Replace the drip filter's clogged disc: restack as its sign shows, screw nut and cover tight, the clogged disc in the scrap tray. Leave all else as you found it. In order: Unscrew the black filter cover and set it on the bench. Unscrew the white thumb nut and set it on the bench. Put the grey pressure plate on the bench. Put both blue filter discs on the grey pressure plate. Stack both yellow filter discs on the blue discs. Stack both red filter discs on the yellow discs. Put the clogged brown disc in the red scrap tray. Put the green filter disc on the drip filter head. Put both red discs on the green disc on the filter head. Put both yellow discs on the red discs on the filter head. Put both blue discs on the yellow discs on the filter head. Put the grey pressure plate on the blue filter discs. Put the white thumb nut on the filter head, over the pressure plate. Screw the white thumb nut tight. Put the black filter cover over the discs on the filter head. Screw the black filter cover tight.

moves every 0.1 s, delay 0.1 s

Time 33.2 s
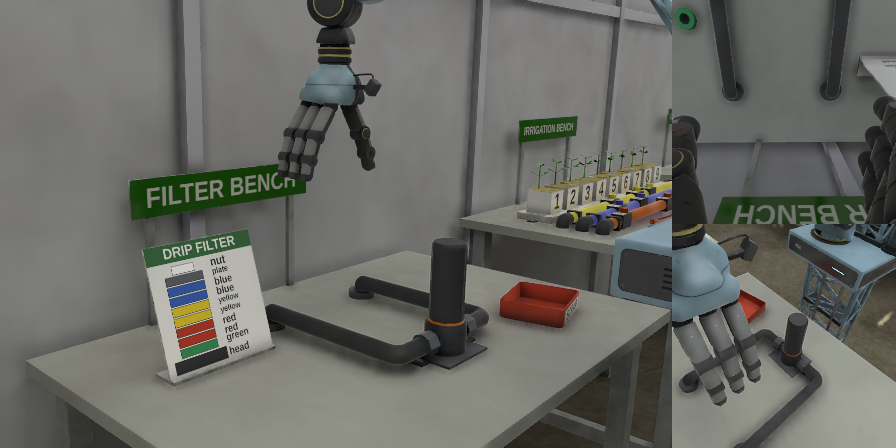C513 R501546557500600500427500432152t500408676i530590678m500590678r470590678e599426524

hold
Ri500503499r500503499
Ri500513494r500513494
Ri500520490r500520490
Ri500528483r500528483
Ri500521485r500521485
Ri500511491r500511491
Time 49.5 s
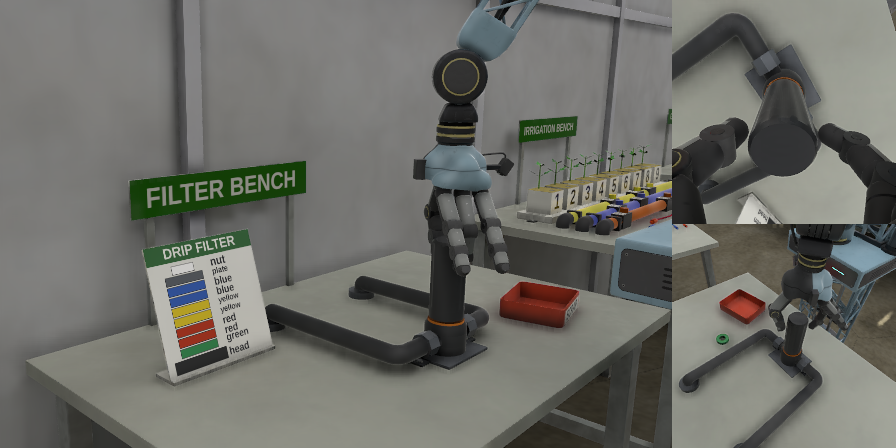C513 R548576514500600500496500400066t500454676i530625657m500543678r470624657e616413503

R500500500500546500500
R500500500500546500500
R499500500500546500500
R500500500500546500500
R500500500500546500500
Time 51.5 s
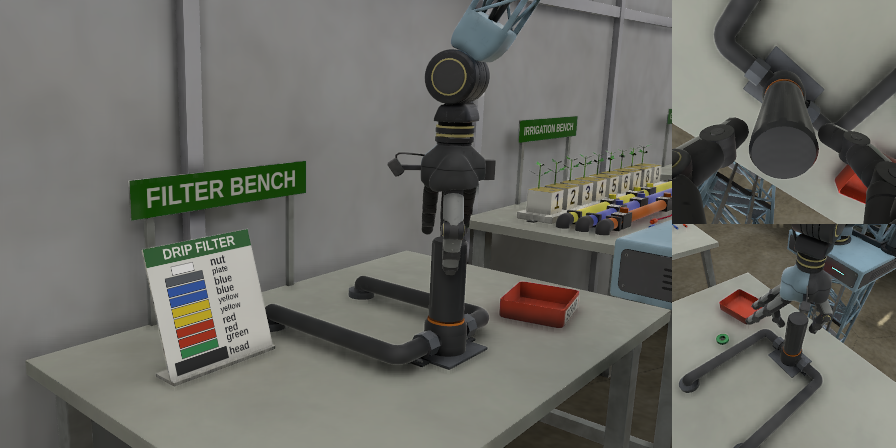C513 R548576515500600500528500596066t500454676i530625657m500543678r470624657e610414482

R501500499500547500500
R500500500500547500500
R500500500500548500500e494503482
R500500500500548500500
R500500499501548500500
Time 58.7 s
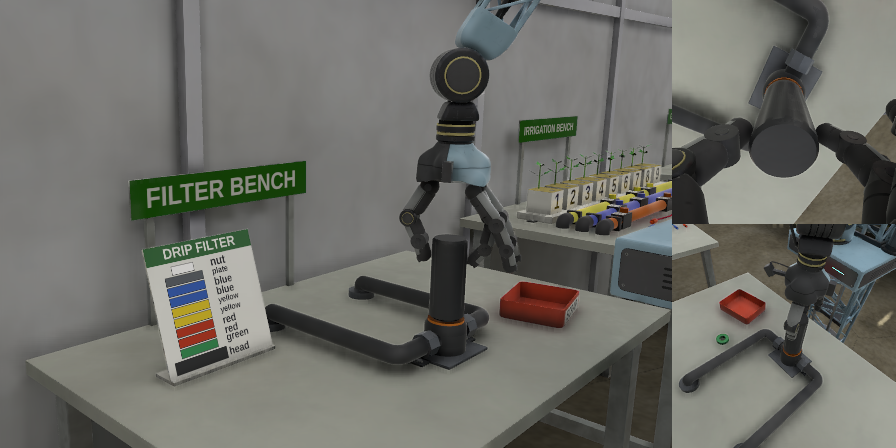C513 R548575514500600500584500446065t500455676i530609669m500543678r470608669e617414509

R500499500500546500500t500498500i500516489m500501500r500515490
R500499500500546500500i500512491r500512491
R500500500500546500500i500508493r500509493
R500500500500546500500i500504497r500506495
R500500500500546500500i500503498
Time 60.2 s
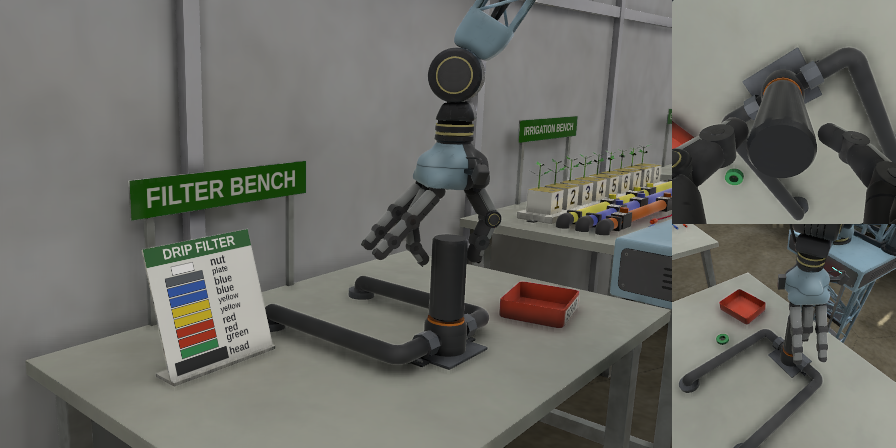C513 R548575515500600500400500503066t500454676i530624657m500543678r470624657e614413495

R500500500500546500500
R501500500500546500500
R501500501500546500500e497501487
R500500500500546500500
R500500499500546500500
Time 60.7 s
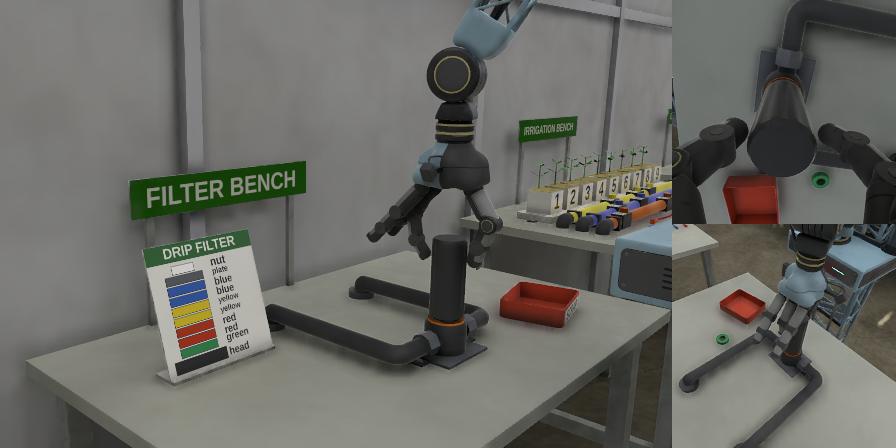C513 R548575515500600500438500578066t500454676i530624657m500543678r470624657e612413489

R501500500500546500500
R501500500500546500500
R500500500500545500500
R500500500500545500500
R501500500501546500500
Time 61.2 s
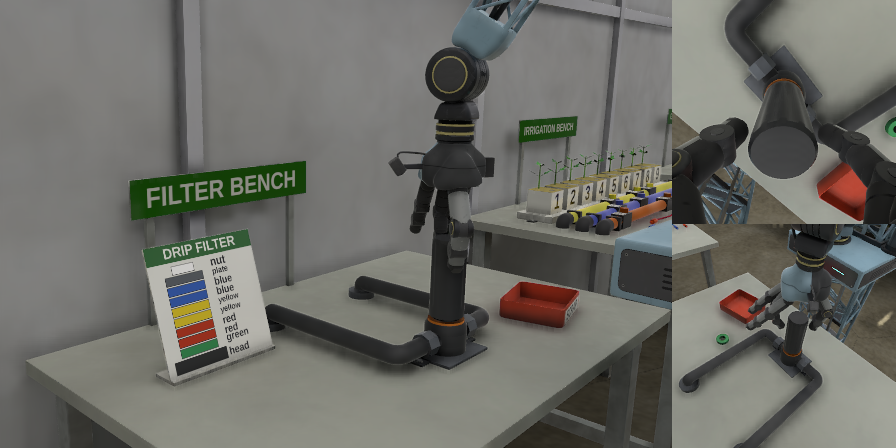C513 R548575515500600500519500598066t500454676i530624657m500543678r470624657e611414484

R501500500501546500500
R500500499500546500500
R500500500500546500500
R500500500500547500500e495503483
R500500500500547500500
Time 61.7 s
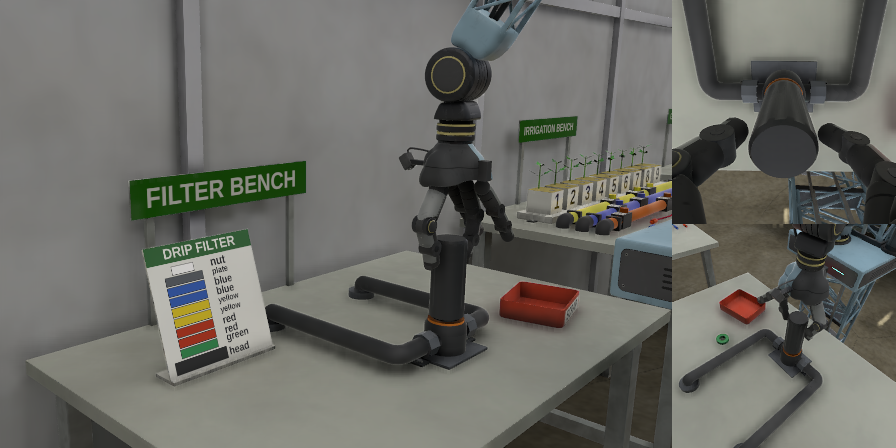C513 R548575515500600500588500548066t500454676i530624657m500543678r470624657e609415477

R500500499500547500500
R500500500500548500500
R500500500500546500500
R500500500500538500500
R500500500500528500500
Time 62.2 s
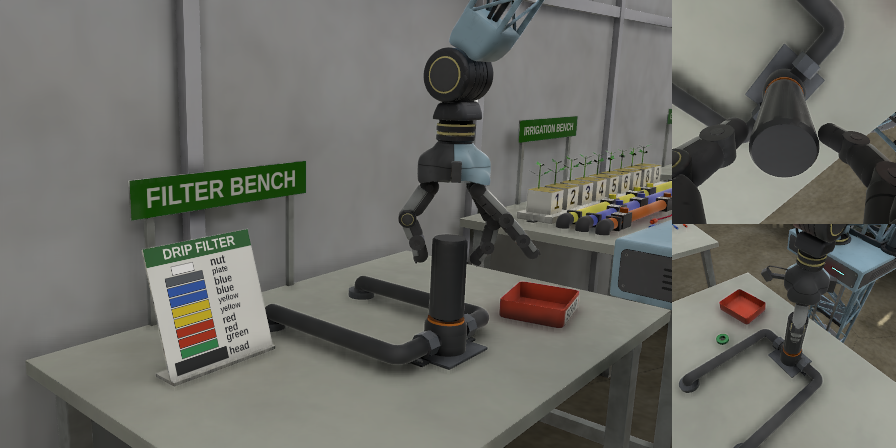C513 R548575515500600500597500476066t500454676i530624657m500543678r470624657e606417468

R501500500500514500500
R500500500500504500500
hold
hold
Rt500502500m500498500
R501500500500501500500t500506500m500494500
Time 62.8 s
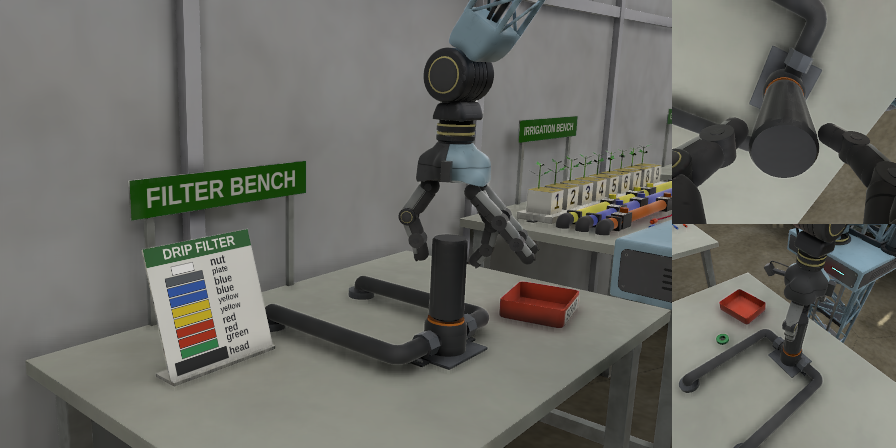C513 R548575515500600500593500463066t500454676i530624657m500543678r470624657e605417467

R501500500500500500500t500509500m500491500
Rt500511500m500490500
Rt500507499i500499501m500489498r500498502
R500500500500498500500t500518495i500496503m500473491r500493506
R500500500500488500500t500529490i500492506m500457482
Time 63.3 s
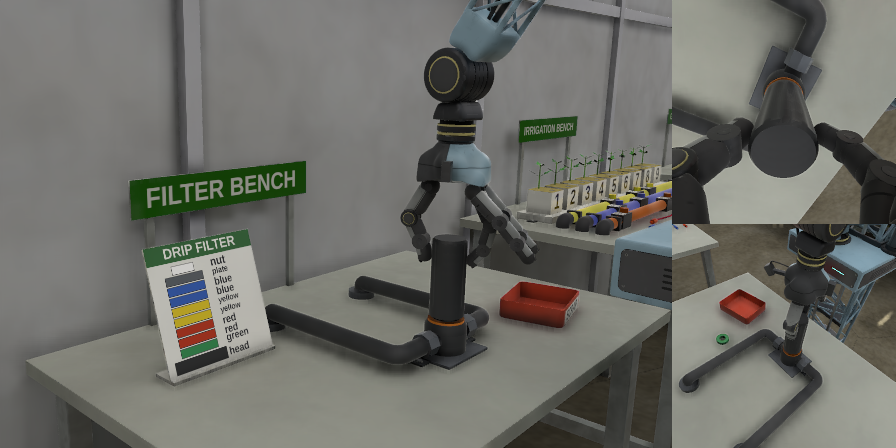C513 R548575515500600500593500463053t500460676i530624658m500537678r470624658e605417467

R500500500500475500500t500531489i500492506m500454480r500492506
R500499501500463500500t500532489i500492506m500452479r500492506
R501499501501456500500i500492505r500492506
R500499501500453500500i500492505r500492505
R500499501500452500500i500492505r500492505
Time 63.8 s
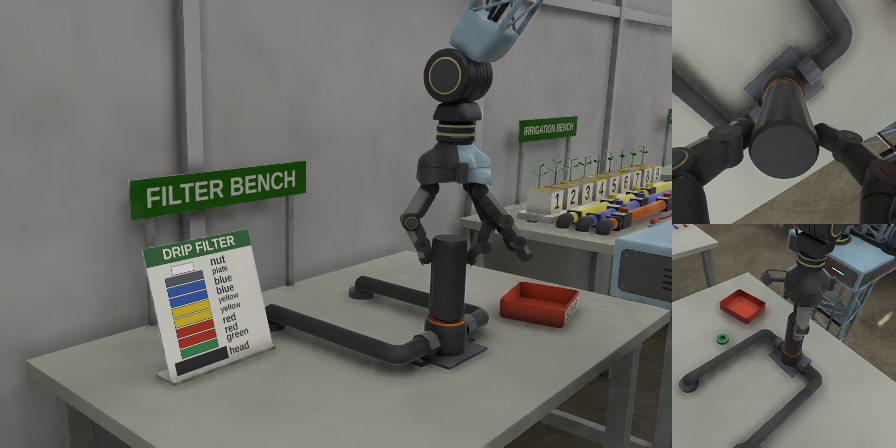C513 R548575515500600500598500522051t500462675i530611667m500536678r470611668e608416474

R500499501500452500500i500492505r500492505
R500499501500453500500i500492505r500492505
R500499501500454500500i500492504r500493504
R500499501500454500500i500492504r500496502
R500499501500454500500
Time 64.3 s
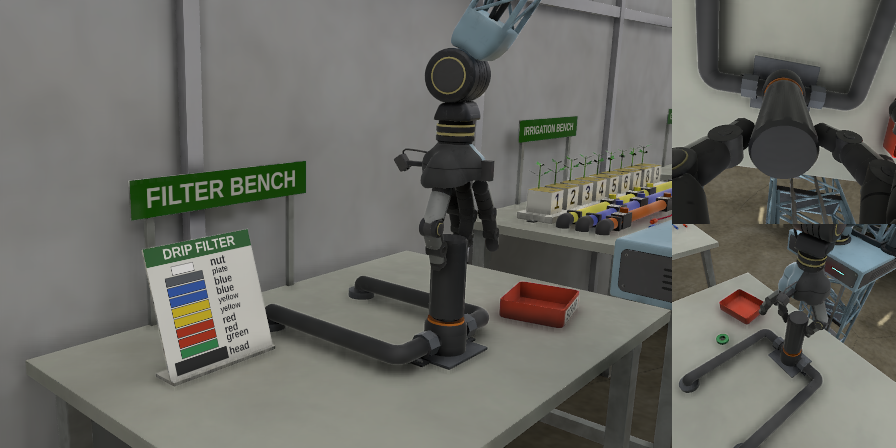C513 R548575515501600500537499593051t500462675i530598675m500536678r470599675e610414482

R499499501500454500500r500498501
R499499501500454500500
R499499501500454500500
R499499501500454500500
R499499500500454500500e502499507
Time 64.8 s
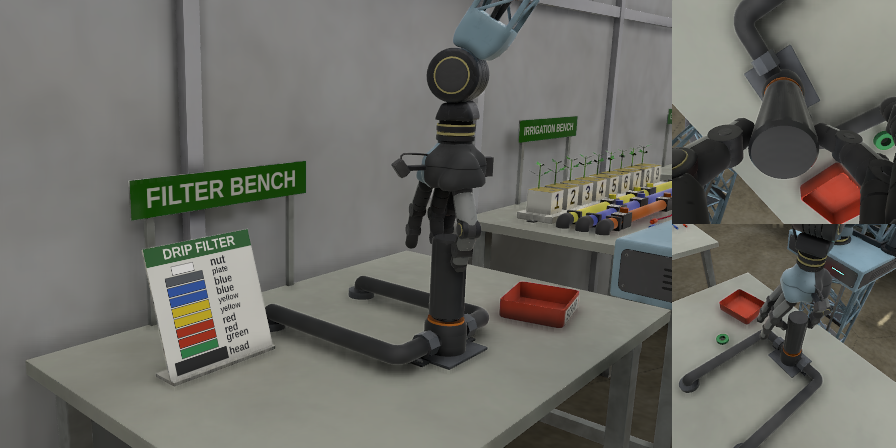C513 R548575515500600500453500588051t500462675i530595676m500536678r470598676e612413488

R499499500500453500500
R499499500500454500500
R499499500500454500500
R499499500500454500500
R499499500500454500500
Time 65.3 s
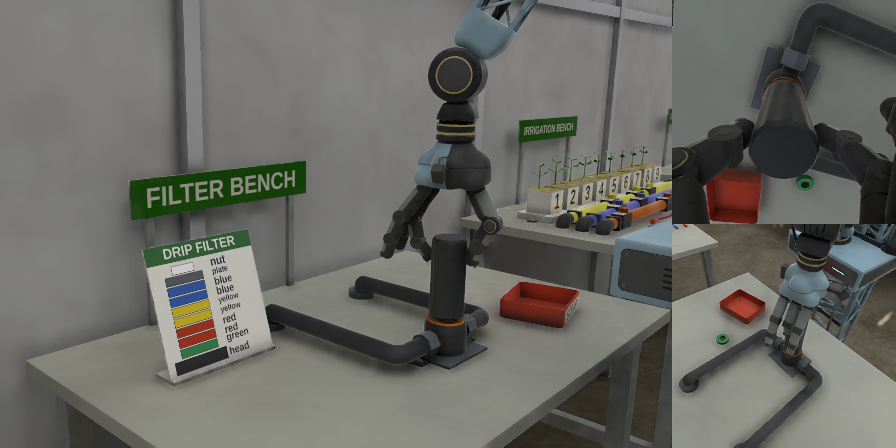C513 R548575515500600501405500530051t500462675i530595676m500536678r470597676e614413493

R499499500500454500500
R499499500500454500500
R499499500500454500500
R499499499500454500500
R500499499500454500500
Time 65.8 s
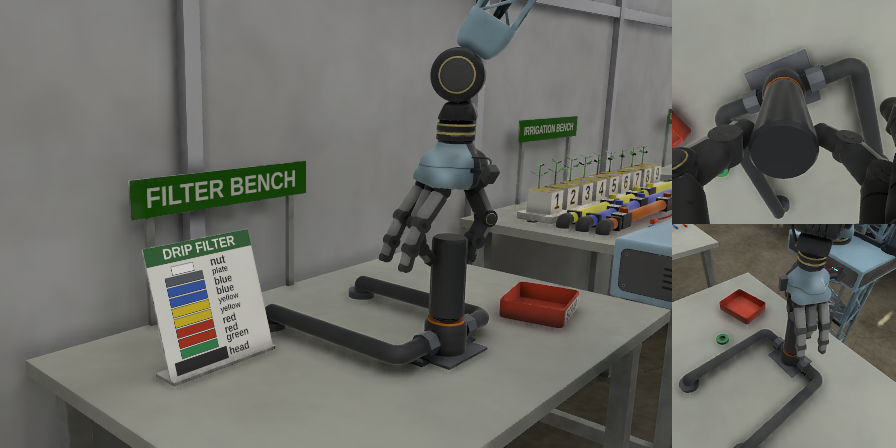C513 R548575515500600501415500447051t500462675i530595676m500536678r470597676e615413498

R500499499500454499500
R500499499500454499500e501500505
R500499500500453500500
R500499499500453500500
R500499500500454500500
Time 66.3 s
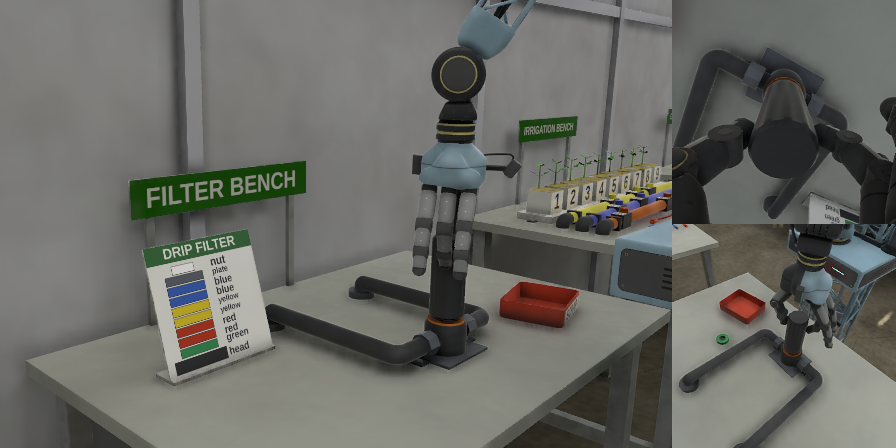C513 R548575515500600500486500401051t500462675i530595676m500536678r470597676e616413502

R500499500500454500500
R501499500501454500500
R501499500501454500500
R501499500500454499500
R500500501500454499500
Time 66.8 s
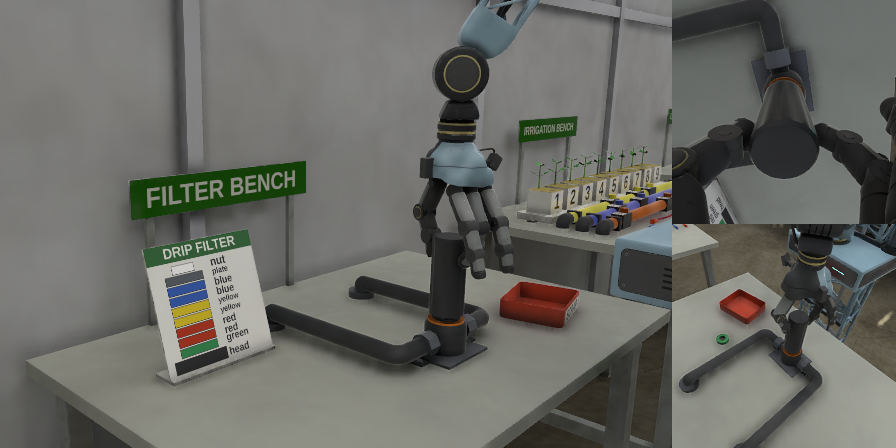C513 R548575514500600500566500425051t500462675i530595676m500536678r470597676e618413507

R500500501500456500500
R500500500500463500500
R501499500500473500500
R500498500500486500500
R500497500
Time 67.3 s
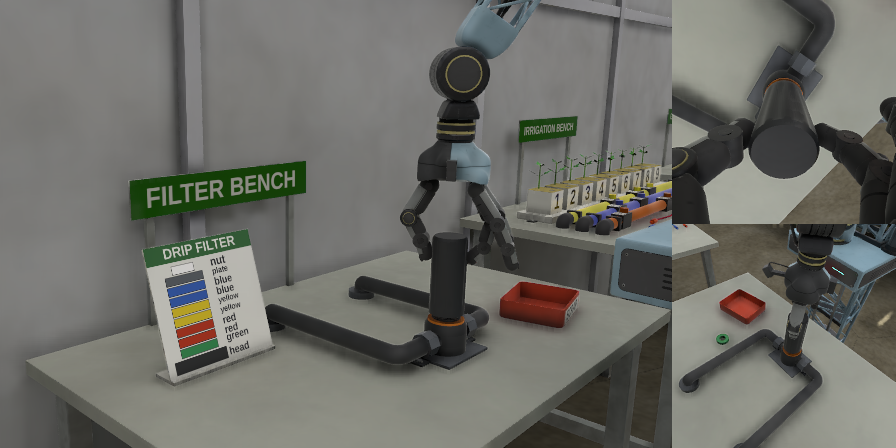C513 R548574515501600500599500483051t500462675i530595676m500536678r470597676e619414512

R500498500500500500500
hold
hold
R501493500e508498500
R500485500e514496500
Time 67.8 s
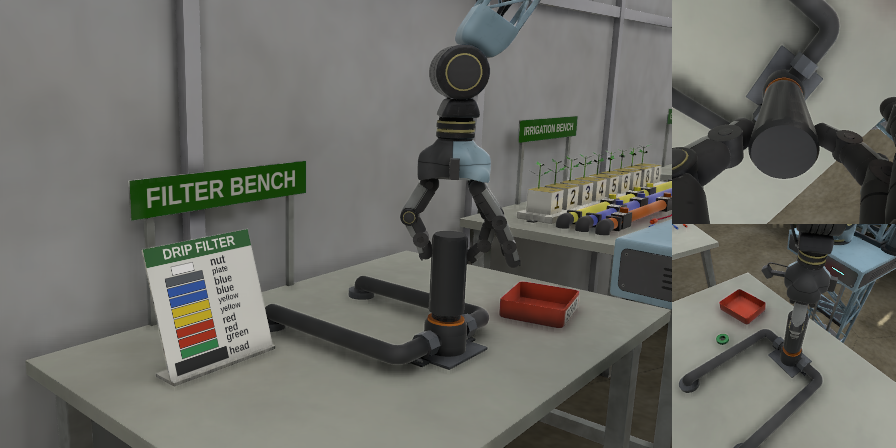C513 R548573515501600500599500483051t500462675i530595676m500536678r470597676e621414512

R500480500e517494495
R500478500e517493491
R500477500e518494493
R500477500e518495498
R500479500e517496500
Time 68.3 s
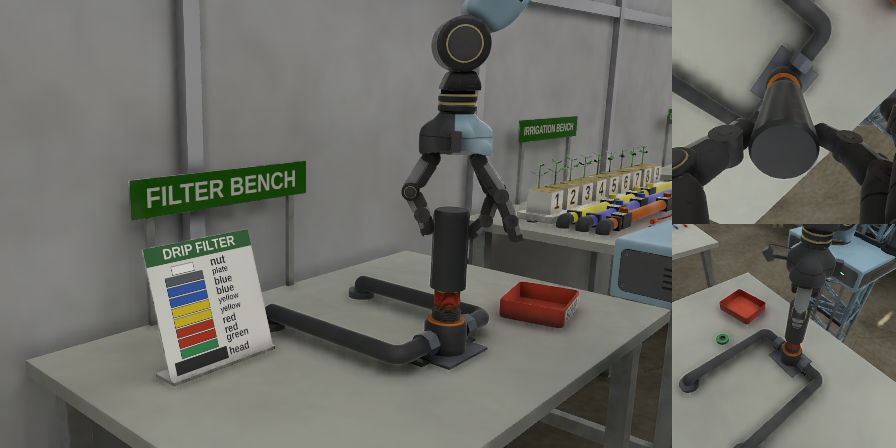C513 R548560515500600500599500483051t500462675i530595676m500536678r470597676e630411509

R500480500e516497500
R501481500e515498500
R500481501e514498501
R500480500e514498500
R500479500e514498499
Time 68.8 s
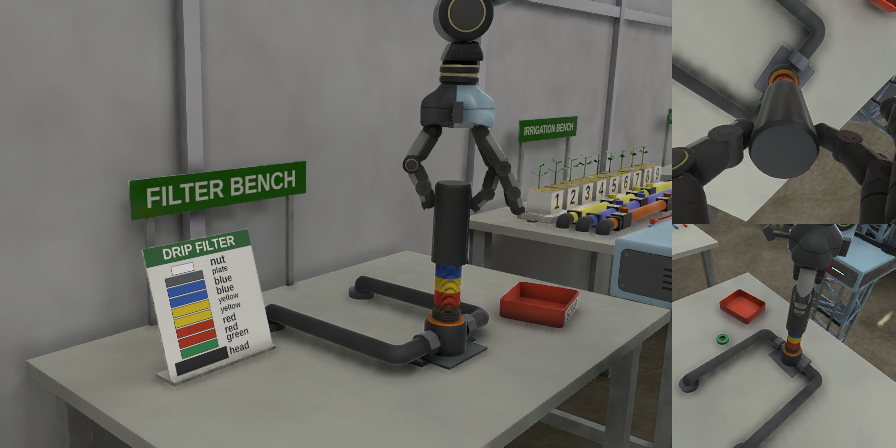C513 R548551515500600500599500483051t500462675i530595676m500536678r470597676e638409508

R498480501500501500500e512499502
R489484507500505500500e503504522
R479490514499508500500e493510541
R470497520499508500500e483514546
R467503521500508500500e476516540
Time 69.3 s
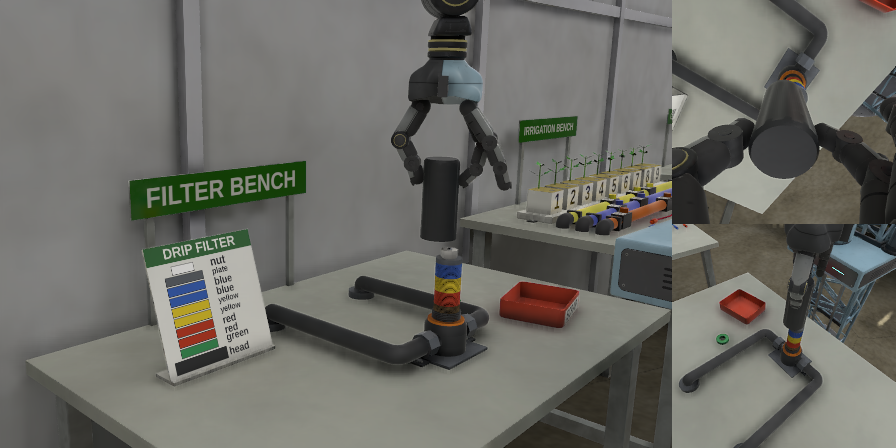C513 R540544520500600500597500474051t500462675i530595676m500536678r470597676e638412521

R464508521500508500500
R461515524500509501500
R459524526501510501500
R461533524501510501500
R465541521501509501500
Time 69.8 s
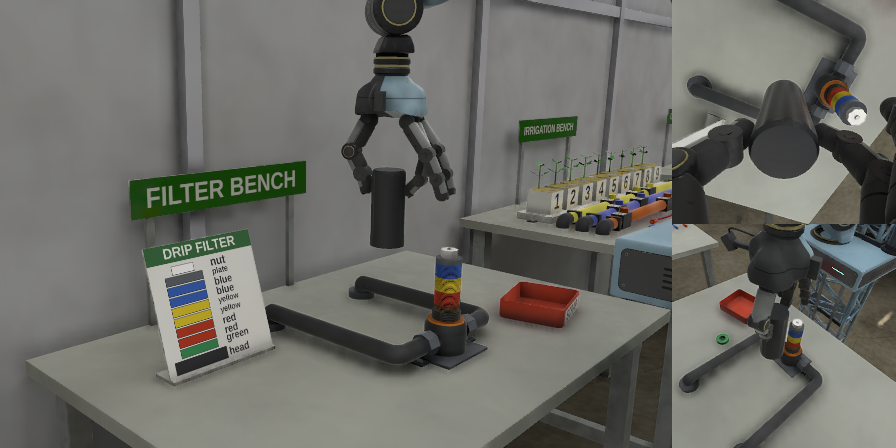C513 R520554532501600500591499458051t500462675i530595676m500536678r470597676e618425541

R472549518501509501500
R479553514501509501500
R486555509500508501500
R492552506500507501500
R496543503501505501500
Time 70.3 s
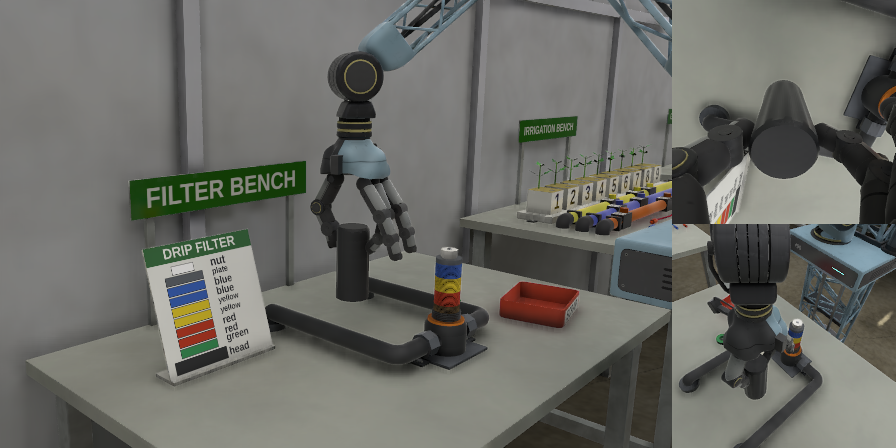C513 R509582539501600499583499445051t500462675i530595676m500536678r470597676e599441551

R499531501501504501500
R501519500
R501510500
hold
R500500499
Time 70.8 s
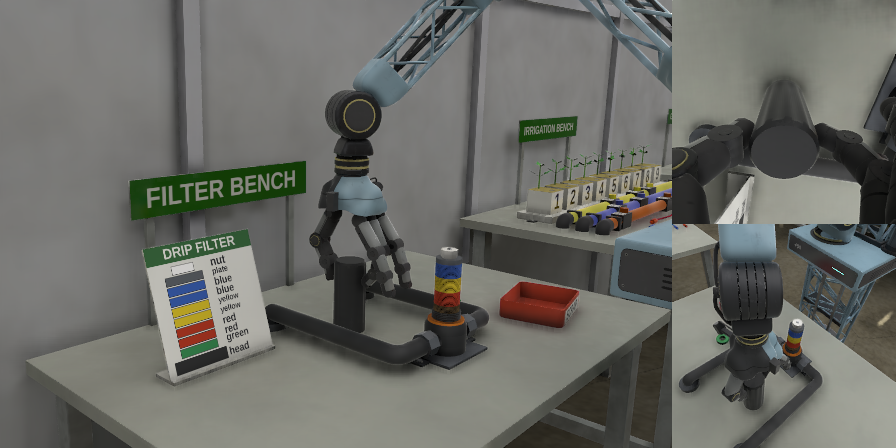C513 R509592539500600500581500442051t500462675i530595676m500536678r470597676e594445552

hold
hold
R500500500500499500500t500523494m500465488
Rt500507499m500489498
Rt500499500m500500501
Rm500501500
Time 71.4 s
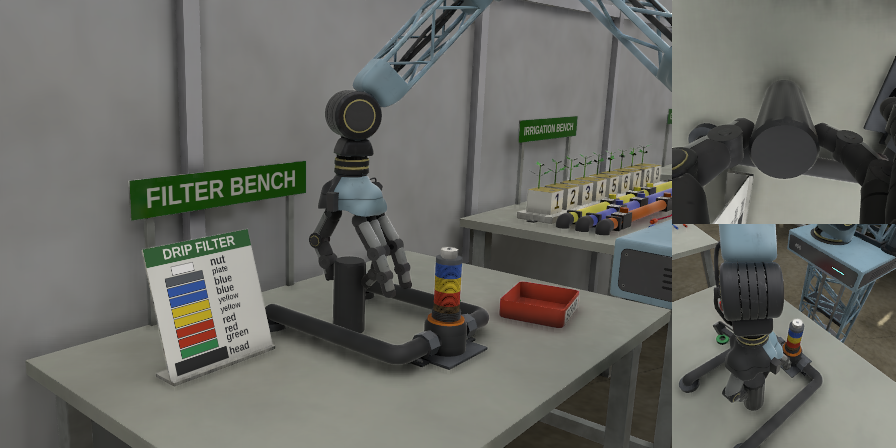C513 R509592539500600500582500443054t500460676i530595676m500538678r470597676e594445552

R500501500500501500500
R500500500t500500499
R500495500t500497500m500502500
R501487500t500493500i500511494m500507500r500510494
R501477500t500491500i500517491m500508500r500516490
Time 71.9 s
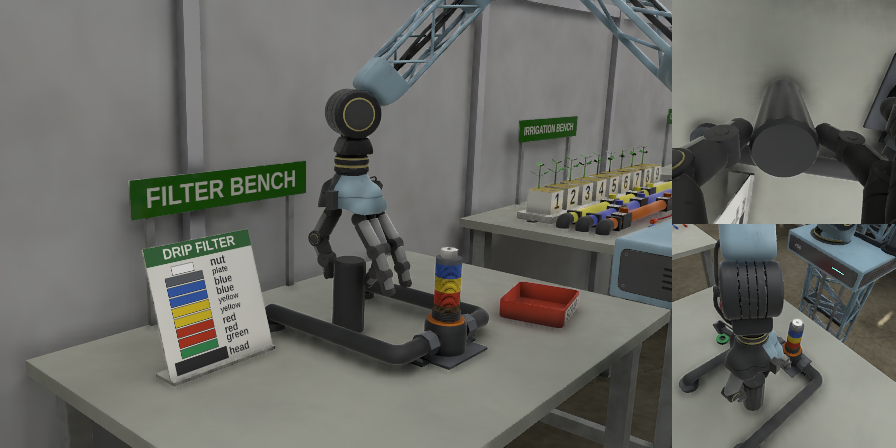C513 R509588539500600500581500442063t500456676i530601673m500542678r470602673e595444552

R501471500t500494500i500517490m500506500r500520487
R500474500t500498500i500516489m500502500r500516489
R500483500i500513490r500511491
R499492500i500510492r500507494
hold
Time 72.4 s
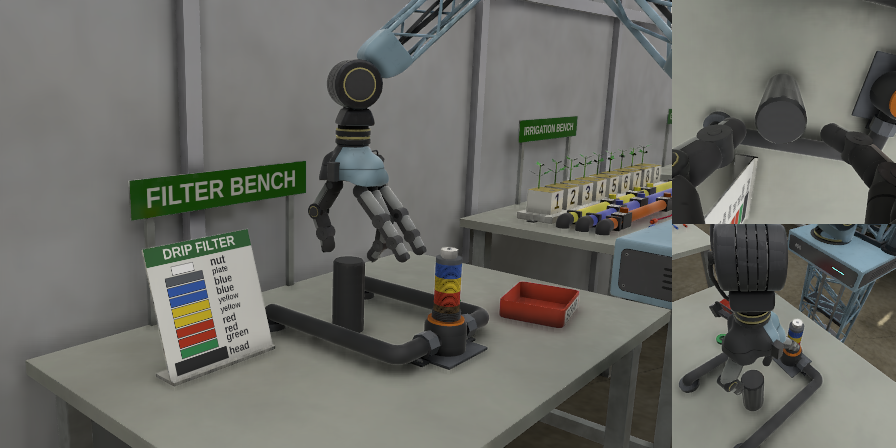C513 R509579539500600500581500442070t500452675i530622659m500546678r470623658e600439549

hold
Ri500502499
hold
Rt500494503m500506502
Rt500479505m500521504
Rt500465503i500501499m500535502
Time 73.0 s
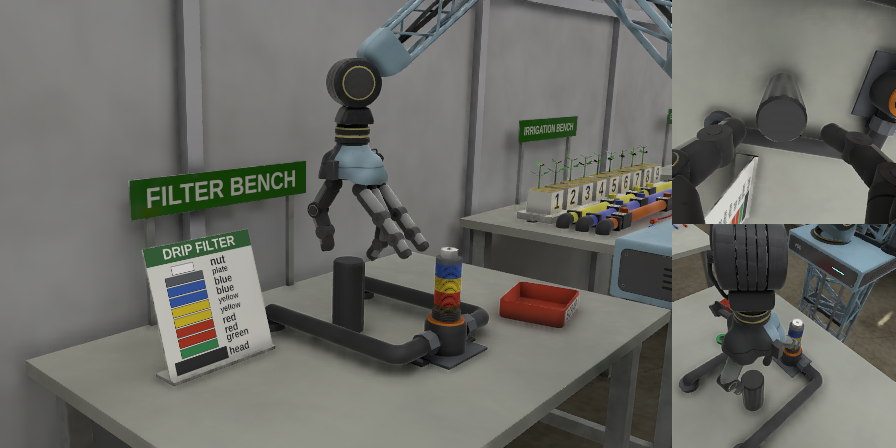C513 R509579539500600500581500442085t500445678i530623658m500554681r470624657e600439550

Rt500463498m500534498
Rt500475496m500524496
Rt500487496i500502498
Rt500494498
hold
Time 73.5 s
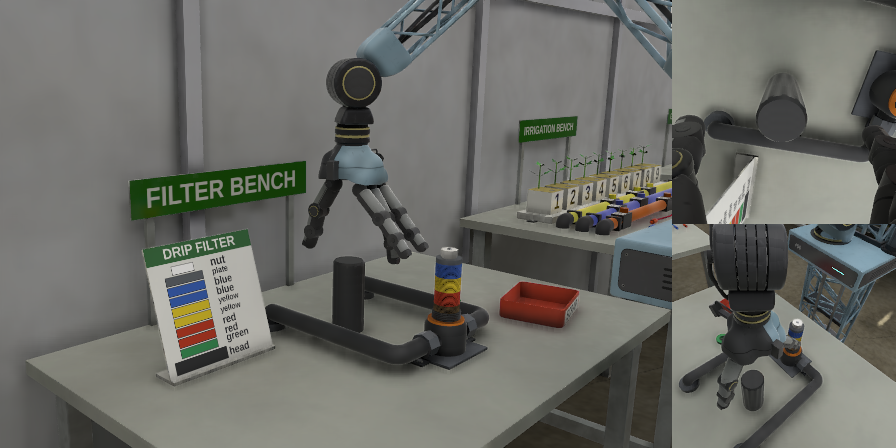C513 R509579539500600500581500442152t500410677i530623659m500589678r470624657e600439550

Rt500500499i500502498m500499500
R500498500500505500500t500504500m500495500
R501496500500512500500t500508500m500492500
R501493499500520500500t500509500m500490500
R502491499500527500500t500510499m500490499
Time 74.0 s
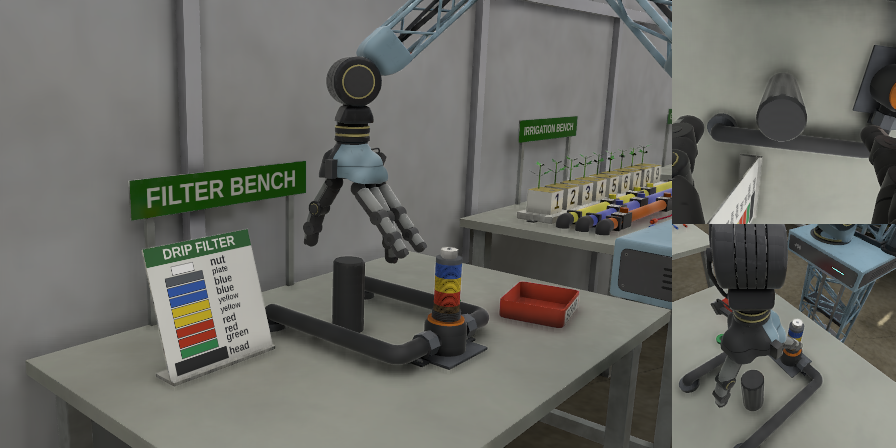C513 R509578539500600500574500432145t500414677i530622659m500583679r470624657e600437547

R503488498500534500500t500509499m500490499
R505488497500539500500t500507499m500490499
R506487496500542500500t500506500m500490500
R507488496500544500500t500507500m500489500
R509489495500545500500t500508500m500489500
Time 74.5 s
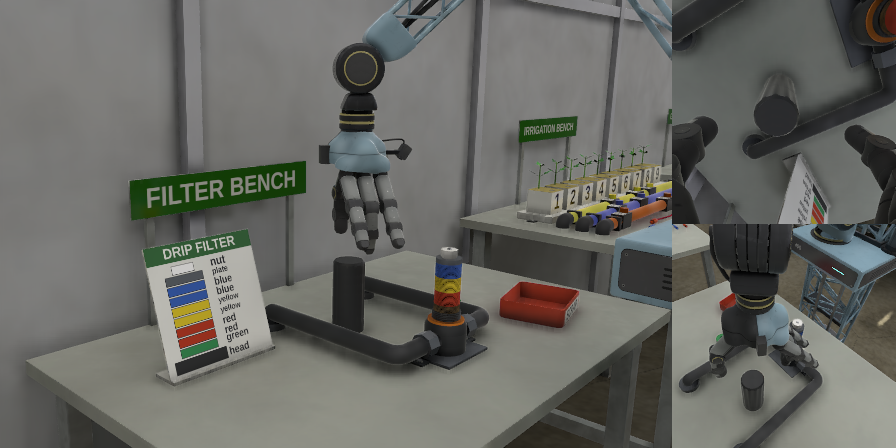C513 R512571538500600500505500400114t500427676i530622659m500565678r470624657e602429535

R510490494500545500500t500508500m500489500
R511491493500544500500t500508500m500489501
R512492493500544500500t500508500m500489500
R513494492500545500500t500509500m500488495
R512494492500545500500t500509500m500488489
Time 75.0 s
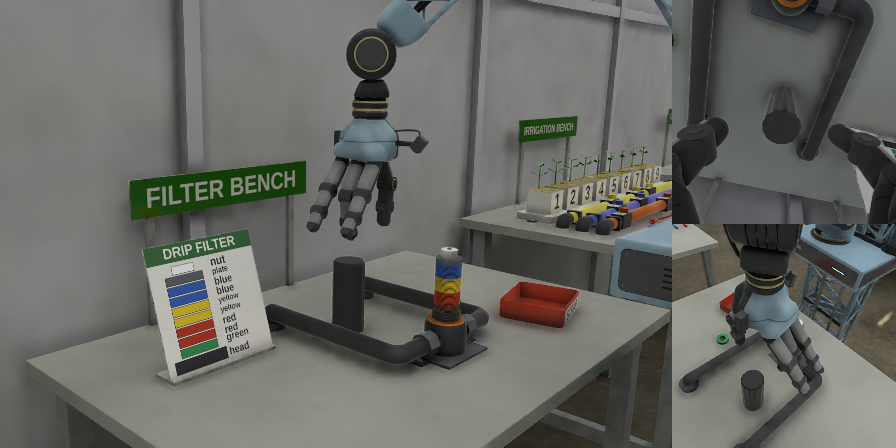C513 R518567534500600500428500430085t500438676i530622659m500547677r470624657e605422521

R513494492500544500500t500510500m500489485
R513495492500544500500t500509500m500490487
R514496491500545500500t500509498m500491492
R514497491500545500500t500510493m500491497
R514497491500545500500t500511488m500497499
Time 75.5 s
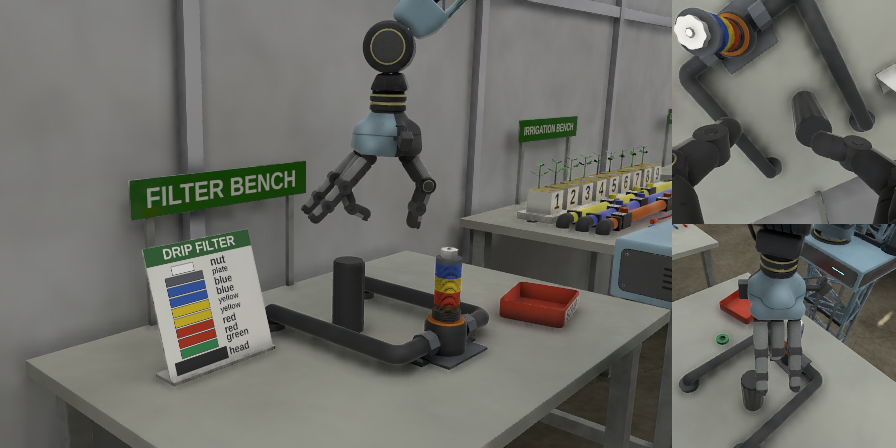C513 R525564529500600501400500507054t500452674i530622659m500530660r470624657e609417510

R514497491499545500500t500511485m500496500
R514498491499544500500t500510488
R514499492500543500500t500509493
R514499491500542500500t500507497
R514499491500542500500t500502502m500499500
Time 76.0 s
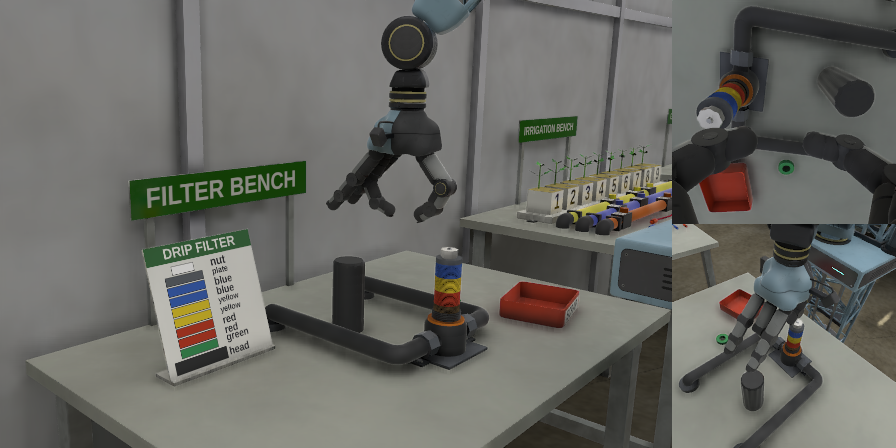C513 R532563525500600500438500578035t500468657i530622659m500526660r470624657e613414502

R514499492500542500500t500500502i500500499m500489496r500497503
R513500492500543500500t500503500i500503497m500499500r500501500
R513501492499543500500i500505496m500502501
R512500492500543500500i500505496
R513501492500543500500
